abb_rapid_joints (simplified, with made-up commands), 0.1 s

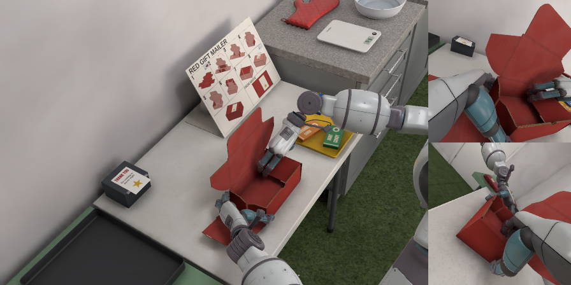R joints 30 27 -24 93 72 -63 -79, 650 -104 41, 33 20 -92, 1 98 21, 58, tips 21 17 153, 30 98 155, 6 93 154. L joints 22 37 -35 95 75 -24 24, 618 84 36, 0 -83 -55, -100 0 0, 119, tips 21 22 146, 31 -138 147, 6 -137 150. Torso joints 540. Base. Camera 22 942 1338, 46 -56 -69, -81 -58 -8
T_ROB_R: MoveAbsJ [29.5,26.9,-23.9,92.7,72.0,-62.7,-79.3], v10, fine, tool0;
T_ROB_R: g_MoveTo 57.8;
T_ROB_R: Set_thumb [21.3,17.3,153.3];
T_ROB_R: Set_index [30.0,98.4,154.6];
T_ROB_R: Set_middle [5.8,92.7,154.4];
T_ROB_L: MoveAbsJ [22.4,37.3,-34.8,95.5,75.2,-24.2,24.0], v10, fine, tool0;
T_ROB_L: g_MoveTo 119.0;
T_ROB_L: Set_thumb [21.0,22.5,145.6];
T_ROB_L: Set_index [30.6,-138.3,147.2];
T_ROB_L: Set_middle [6.4,-136.8,150.4];
Set_torso [540.2];
Set_base [0.0,0.0,0.0];

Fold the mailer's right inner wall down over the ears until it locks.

T_ROB_R: MoveAbsJ [28.0,27.3,-23.1,93.8,71.8,-60.5,-81.1], v60, fine, tool0;
T_ROB_R: g_MoveTo 48.4;
T_ROB_R: Set_thumb [21.3,24.2,153.3];
T_ROB_R: Set_index [30.0,94.4,154.6];
T_ROB_R: Set_middle [5.8,91.3,154.4];
T_ROB_L: MoveAbsJ [22.4,37.4,-34.8,95.5,75.4,-24.2,23.9], v10, fine, tool0;
T_ROB_L: Set_thumb [20.4,21.8,146.4];
T_ROB_L: Set_index [29.9,-135.3,148.2];
T_ROB_L: Set_middle [6.4,-136.6,150.5];
Set_base [0.0,-0.1,0.0];
